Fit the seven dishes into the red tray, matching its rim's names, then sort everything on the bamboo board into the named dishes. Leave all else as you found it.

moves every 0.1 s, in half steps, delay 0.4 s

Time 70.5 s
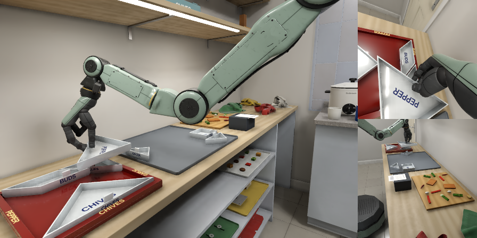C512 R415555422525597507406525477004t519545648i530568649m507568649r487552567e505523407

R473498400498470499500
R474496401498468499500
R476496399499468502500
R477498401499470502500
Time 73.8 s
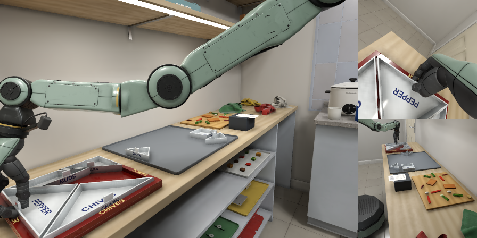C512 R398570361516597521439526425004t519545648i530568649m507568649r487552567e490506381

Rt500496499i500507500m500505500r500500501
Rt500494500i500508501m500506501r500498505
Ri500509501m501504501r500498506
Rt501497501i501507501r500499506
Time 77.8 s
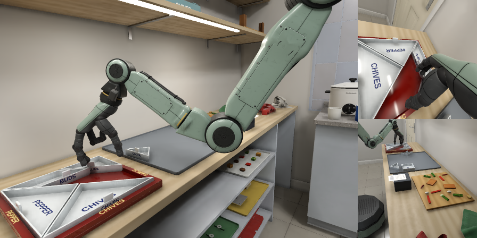C512 R436558408517598499402518506095t519499649i531613650m508613650r487548580e527542397

R583500601504558501500
R582500599504556501500
R580500598504556501500
R582502599504558501500
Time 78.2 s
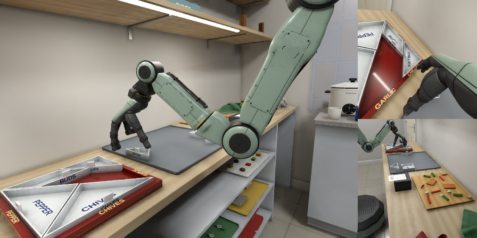C512 R454558430512599492413514547115t519488648i531624649m508625650r487548580e540548399

R582500599507558500500
R583500598506558499500
R583500598506558499500
R582500599507556497500
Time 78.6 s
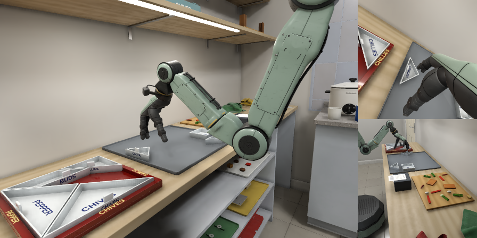C512 R472558451506599490441512580115t519487647i530625649m508625650r487548580e549550402

R582500599507556497500
R580500598507558497500
R580500598507558497500
R580500598508558496500
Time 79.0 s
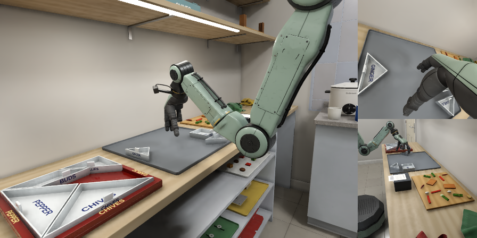C512 R489558473501600491481509598115t519488647i530625649m508625650r487548580e552550406

R579502595508556496500
R575504592507552497500
R562512576505544496500
R538528547505528496500
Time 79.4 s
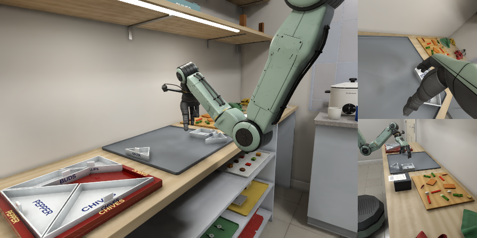C512 R505558492499600494518506598115t519488647i530625649m508625650r487548580e552548414

R518534523504514498500
hold
R502504501
hold
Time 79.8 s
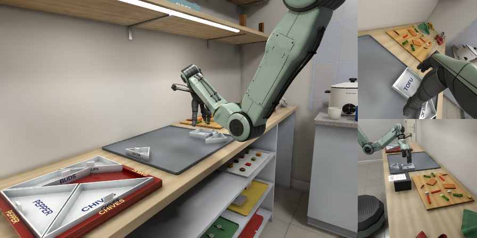C512 R523559514499600498559502581115t519488647i530625649m508625650r487548580e550544425

hold
R497512500
R497526500
R498530499
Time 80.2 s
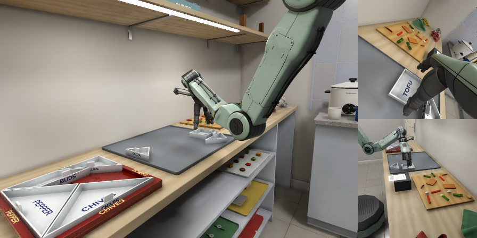C512 R525564517500600500564500577115t519488648i530625649m508625650r487548580e551544426

R500530500
R500530500
R500524500
R498514499
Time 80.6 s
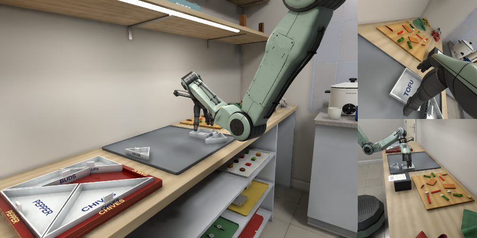C512 R525567517500600500564500577115t519488647i530625649m508625650r487548580e552544425

hold
R500500500
hold
Rt500503501i500498501m500499500
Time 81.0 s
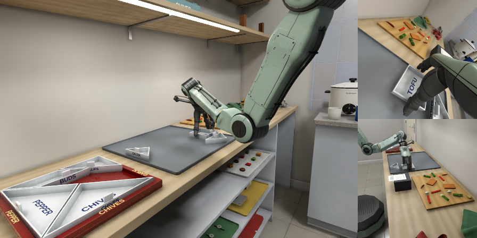C512 R525573517500600500564500577115t519488647i530625649m508625650r487548580e553545423

Rt500506501i500495501m500495500
hold
Ri501495500m500495500
Ri501496500m500501500
Rt500496500i500496500
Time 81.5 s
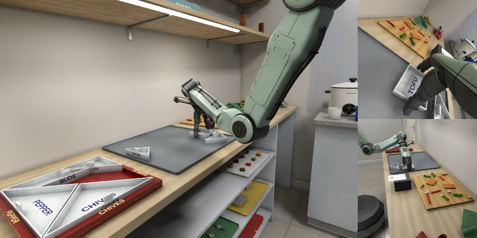C512 R525574517500600500564500577115t519489648i530624650m508625650r487548580e553545423

Rt500497500i500501500m500499500
Rt500507502i499496501m500493500r500500499
Rt500520504i499490502m500487501r500500496
Rt501530504i499484502m500484500
Rr500500496
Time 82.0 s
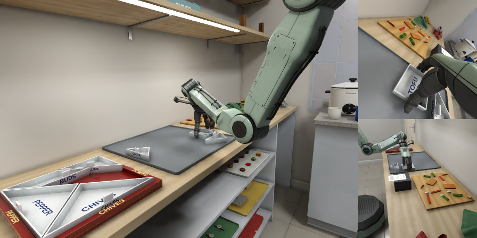C512 R525574517500600500564500577108t519492648i531617650m508622650r487548580e553545423

Ri500485501m500487500r500500497
Rr500500497
Rr500501497
Ri499486501r500501497
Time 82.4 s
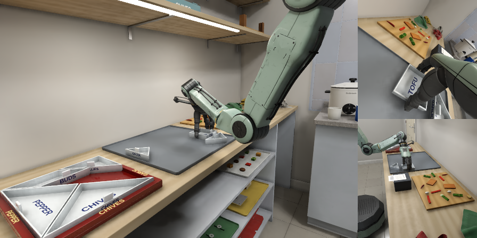C512 R525574517500600500564500577100t519496650i530615651m508616650r487548576e553545423

hold
Rr500501497
hold
R500502500
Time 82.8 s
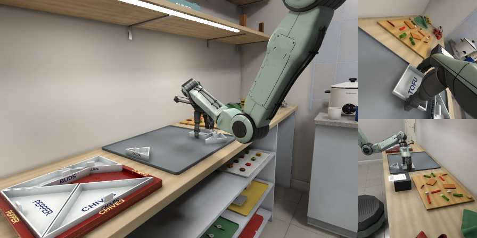C512 R525574517500600500564500577100t519496650i531615651m509615650r487548573e553545423

Rr500502498
hold
hold
R500478500
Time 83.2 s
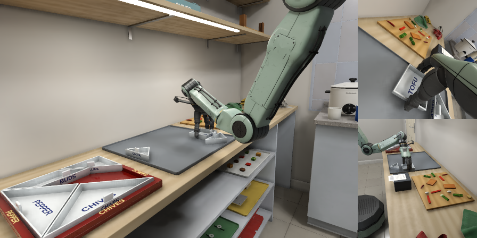C512 R525574517500600500564500577100t519496650i531615650m509615650r487550569e553545423

R500452500
R498434499
R496432495500498500500
R482444477498488499500
R464462457498474499500
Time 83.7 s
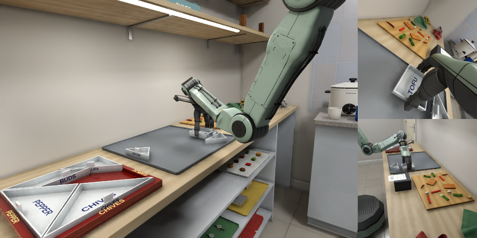C512 R525570517500600500564500577100t519496650i531615650m509615650r487552567e553545423

R446480435500460500500
R431492414500450500500
R425500405500444500500
R422502406499442502500
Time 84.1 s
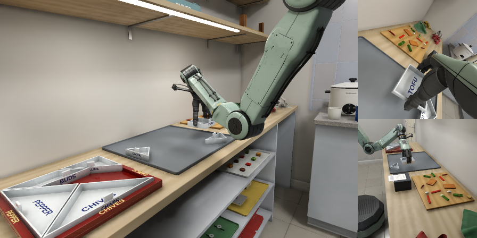C512 R522558514500600500558500581100t519496650i531615650m509615650r487552567e550543426

R424500407497444500500
R424500407497444500500
R422500406499442502500
R423500404499442502500
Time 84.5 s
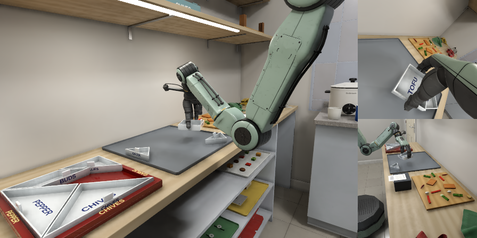C512 R507556495501600501523499597100t519496650i531615650m509615650r487552567e551548414

R423500404497444500500
R422500406497444500500
R421500407498442503500
R422500406498442503500
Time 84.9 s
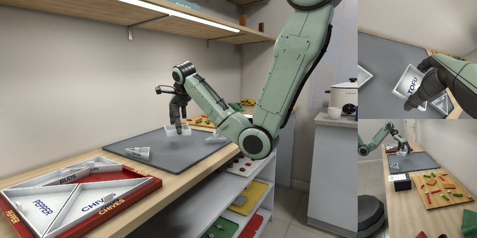C512 R490556474501600501479499598100t519496650i531615650m509615650r487552567e554551404

R422498406497442500500
R422498406497444500500
R422500406496444502500
R422500406496442502500
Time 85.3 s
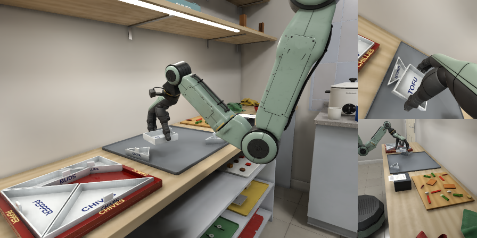C512 R473556453501600501440500580100t519496650i531615650m509615650r487552567e554552399

R421498405498442503500
R422498406499444502500
R424500410497446500500
R430502416496450502500
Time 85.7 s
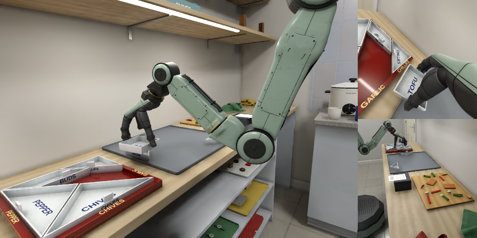C512 R456556432501600500412501547100t519496650i531615650m509615650r487552567e549551397

R448514439496462502500
R471524465499478502500
R486516485499490502500
R497506498
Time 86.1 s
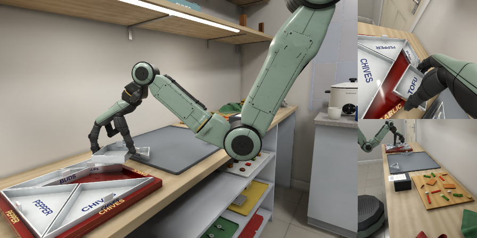C512 R439556412501600501400501506100t519496650i531615650m509615650r487552567e539547396

hold
hold
R501504498500502503500
R501508498503500502500
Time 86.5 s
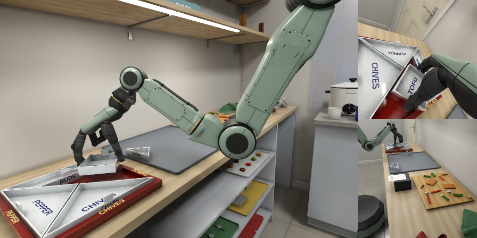C512 R433560404501600501400501490100t519496650i531615650m509615650r487552567e535546395

R503514500
R500518500502500501500
R500522500
R501522498
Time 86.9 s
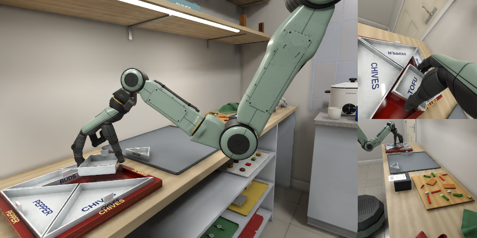C512 R433561404500600501400500491100t519496650i531615650m509615650r487552567e535546395

R500522500
R502524501
R500524503
R500520503
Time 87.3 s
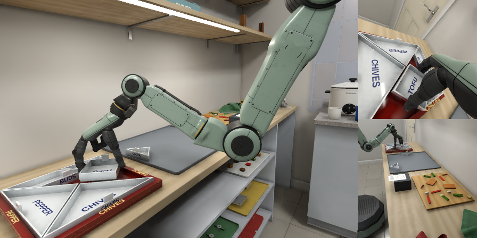C512 R433565404500600502400500491100t519496650i531615650m509615650r487552567e538547394

R500510500
hold
hold
hold
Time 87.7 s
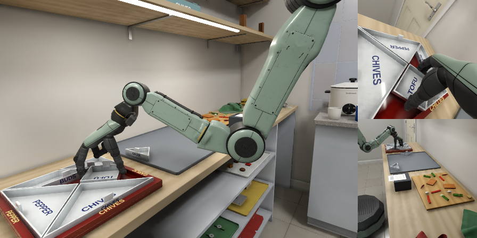C512 R433570405500600502400500491100t519496650i531615650m509615650r487552567e540548394

R502502501t500513502i500493501m499494500
Rt501500500i500499500m500499500
Rt500499500i500501500m500501500
R500500500500500500500
Rt500501500i500501500m500501500
Rt500499500i500501500m500501500
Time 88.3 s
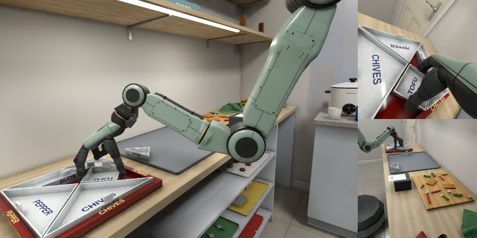C512 R433571405500600502400500491100t519496650i531615650m509615650r487552567e540548394

Ri500503500m500503500
R500500500t500499499i500502500
hold
Rt500499500
Rt500498500i500503500m500503500r500498504
Rt500498500m500504500r500499506
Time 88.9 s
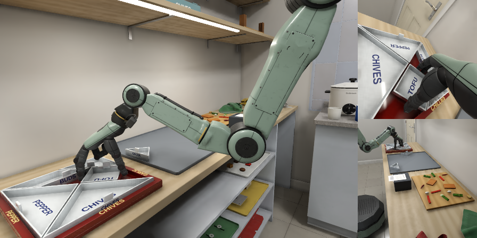C512 R433572405500600502400500491107t519493649i531619650m509618650r487552567e540548394

Ri500503500r500499506
Rt500499500r500499507
Rr500499506
Rt500499500r500498505
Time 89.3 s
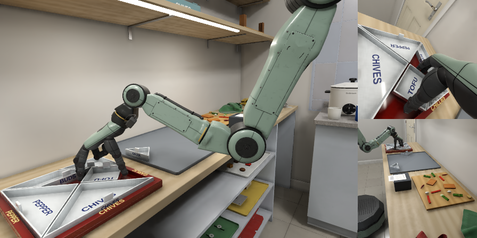C512 R433572405500600502400500491111t519491649i531621650m509621650r487551569e540548394

hold
hold
R500496500
R500488500e500488500
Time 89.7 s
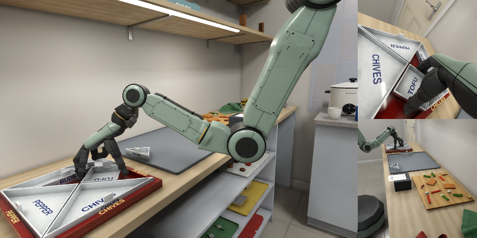C512 R433572405500600502400500491114t519490648i531623650m509623650r487549578e540548394

R500476500e500474500
R500462500e500462500
R500452500e497458500
R500450500e497458500
R500454500e497460500
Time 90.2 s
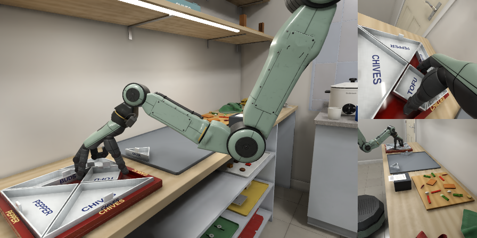C512 R433570405500600502400500491115t519489648i531623650m509623650r487548579e540547394

R500460500e500460500
R500460500e500460500
R500462500e500460500
R500462500e500460500
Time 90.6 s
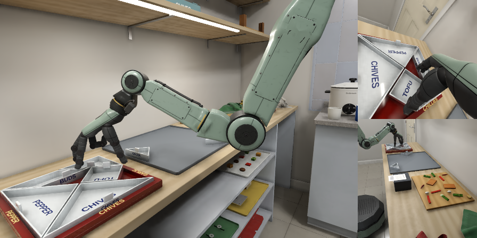C512 R433561405500600502400500491115t519489648i531623650m509623650r487548579e540538394

R500462500e500460500
R500458500e500460500
R500458500e500460500
R500462500e500460500
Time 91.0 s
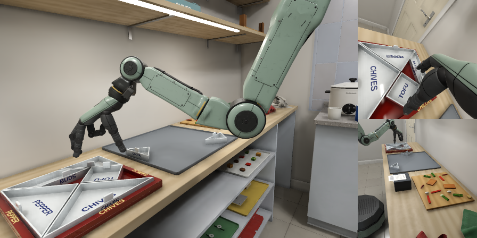C512 R433552405500600502400500491115t519489648i531623650m509623650r487548579e540530394

R500462500e500460500
R500464500e503460500
R500472500e506462499
R502486501e504478498
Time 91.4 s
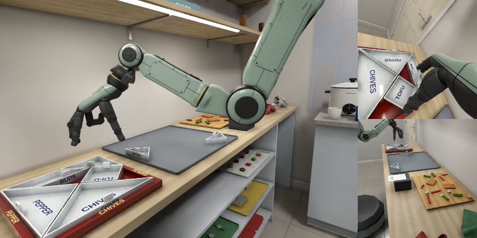C512 R433542405500600502400500491115t519489648i531623650m509623650r487548579e540521394

hold
hold
hold
hold
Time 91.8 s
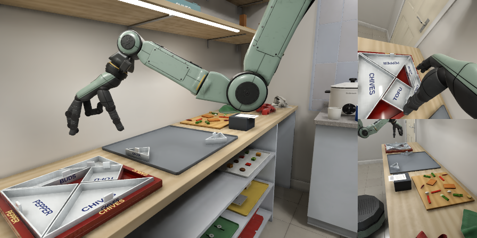C512 R433535405500600502400500491115t519489648i531623650m509623650r487548579e540512394

hold
Ri499500500m499499500
Rt500499500i496501500m498480498
Ri493502499m498448482
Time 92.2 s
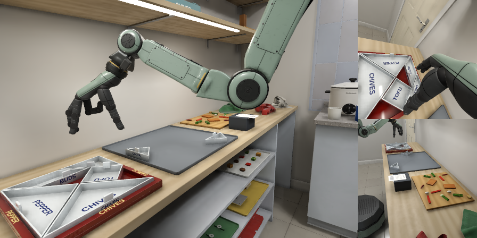C512 R433535405500600502400500491115t519489648i531623650m509623650r487548579e540511394

Rt501498500i492502499m499436454
Rt501498500i493502499m501454446
Rt500499500m501481460
hold
Rm501499494
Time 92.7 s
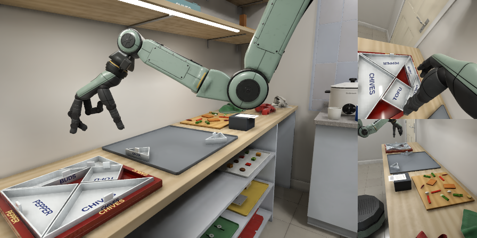C512 R433535405500600502400500491096t519489648i526623650m507584641r487548579e540511394

hold
R502500501t500503501i499494502m500500499
R518504515498504499500t500506501i499491501
R537508534497510500500t500509501i500488501
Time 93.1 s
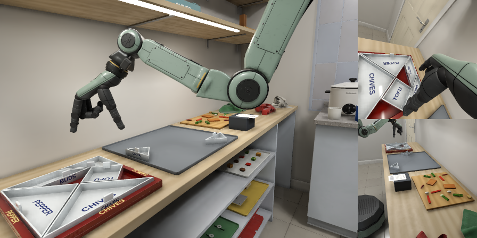C512 R433534405500600502400500491082t520487648i520625649m507552591r487548579e540511394

R560512554496516499500t500510500i500489500
R577516571494520498500t500510500i500490500
R585518577493522500500t500510500i500490500
R587520578493522500500t500511500i500490500
R587520578493522500500t500511500i500489500
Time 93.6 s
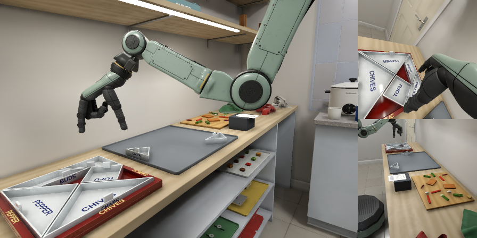C512 R437535408500600501400500494071t519494649i519615650m508552590r487548579e544512394

R585520580496522499500t500510500i500489500
R587520581496522499500t500510500i500489500
R588520580494522498500t500510500i500489500
R588520580493522500500t500510500i501489500
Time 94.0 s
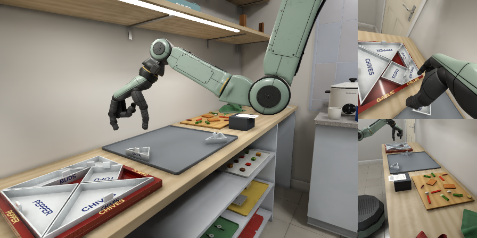C512 R456539425499600495401500511051t520506649i520602650m508552590r487548579e558516395

R585520580494524501500t500510500i501489500
R585520580496524499500t500510500i500494500
R587520578496522499500t500510500i500495500
R588520580494522501500t501506498i501491498m500500499
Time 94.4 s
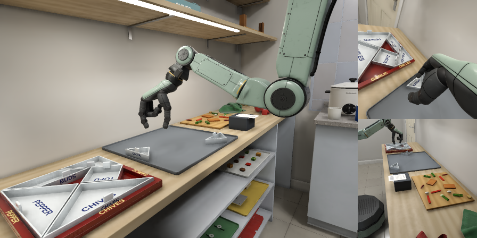C512 R475544442498600490404500527032t519519649i520588650m508552590r487548579e568518393

R588520580494522501500t500500499i500498500m500501500
R587520581496522502500t500501500
R587520581496522502500t500504499i500497499
R588520580494524501500t501516496i502484495m500500497r500501497
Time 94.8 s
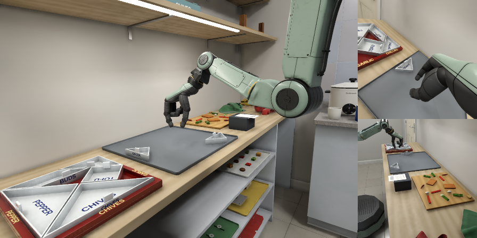C512 R494548460494599486410501544015t519531649i520579650m508552590r487548579e573518391

R588520580494524501500t500500501i500502500m500499500r500500501
R585522577497522500500t500499501i500503501r500500501
R578522573499520502500t499493503i498511503m500500502
R556530552499514502500
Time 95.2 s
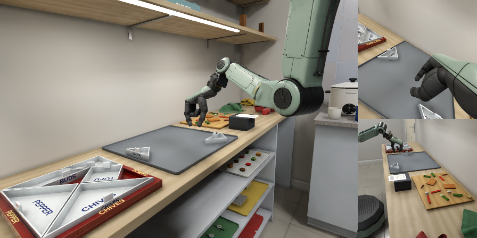C512 R513552477488598483419501558011t520534648i521575650m508553589r487548579e574518394

R531536529498508499500
R512524514
hold
R500500500
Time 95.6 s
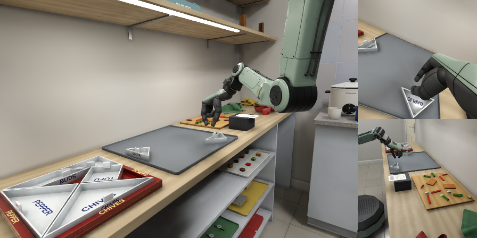C512 R532557493483597481430501571007t520537648i521573649m508552589r487548580e575517402

hold
R500502500
R498514499
R498530496502502501500
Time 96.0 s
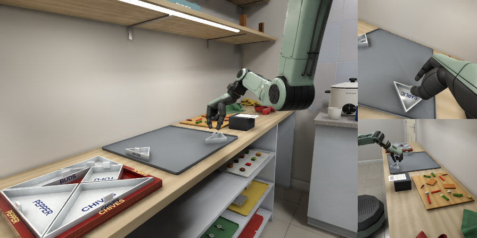C512 R536562498482597481432502573010t519535649i521576650m508553590r487548580e576516404

R500534497
R500532500500500500500
R500520500
hold
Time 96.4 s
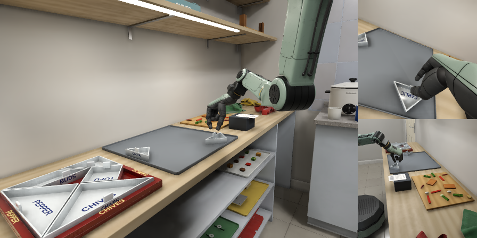C512 R536563497483597481432502573010t519535649i521576650m508553590r487548580e576517404

hold
R500500500
Rt500504500i500498500
Rt500507500i501495500
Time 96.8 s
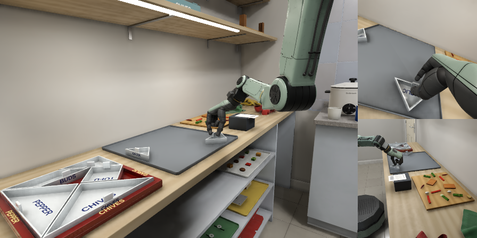C512 R536570497482597481433502574010t519535649i521576650m508553590r487548580e576517403

Rt500507500i501495500
Rt500507499i501495500
Rt500506499i500495500
Rt500503500i500495500
